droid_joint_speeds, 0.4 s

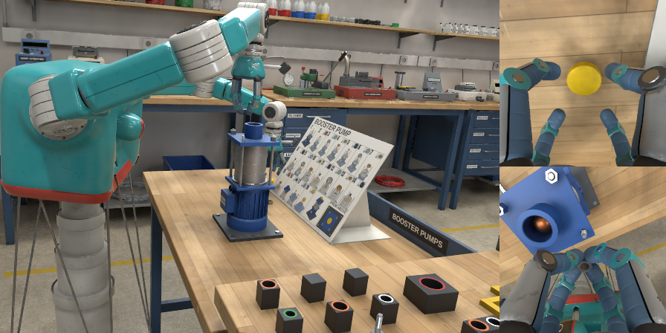R joints 111 42 -67 89 112 -103 -140, 434 -81 335, 0 0 -100, -82 -58 0, 8, tips 0 -8 123, 12 0 123, 0 13 123, -10 0 122. L joints 79 61 -83 76 -85 75 -1, 553 361 54, 0 0 -100, 86 -52 0, 60, tips 0 37 123, 37 0 123, 0 -36 123, -36 0 123. Torso joints 349. Base. Camera 387 -1174 498, 6 96 -27, 100 -4 7

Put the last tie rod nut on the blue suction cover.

[-0.02, 0.00, 0.00, 0.01, -0.01, 0.01, 0.00, 1.00, 0.000, 0.000, 0.000, 0.000, 0.002, -0.001, 0.000, 0.000, -0.003, 0.000, 0.002, 0.000, 0.00, 0.00, 0.00, 0.00, 0.00, 0.00, 0.00, 0.53, 0.000, 0.000, 0.000, 0.000, 0.000, 0.000, 0.000, 0.000, 0.000, 0.000, 0.000, 0.000, 0.000, 0.000, 0.000, 0.000]
